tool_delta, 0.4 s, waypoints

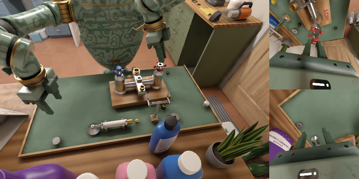R -271 402 270, 1 100 0, 7 0 100, 54. L 124 340 465, 35 93 -14, 38 0 92, 21. Base. Camera 1440, 2 76 65, 100 -3 0

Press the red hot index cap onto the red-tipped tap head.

R500500500500500500500 L508499512496500502479 B500500500
